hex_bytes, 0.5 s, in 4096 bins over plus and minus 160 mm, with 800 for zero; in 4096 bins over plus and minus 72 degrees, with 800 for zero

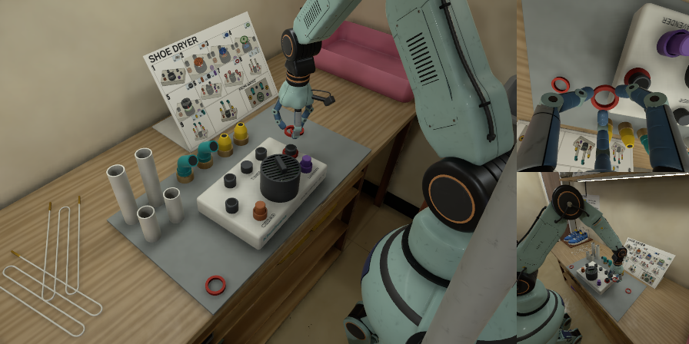R 102 648 840, 0 100 1, -81 0 -58, 39, tips 0 -24 146, 25 15 146, -25 14 146. Base. Camera 756, 0 70 71, 100 -1 0

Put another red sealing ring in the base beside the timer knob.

874CC5749806801885D598008137FC7F37F77FD8167FB7F1800800800
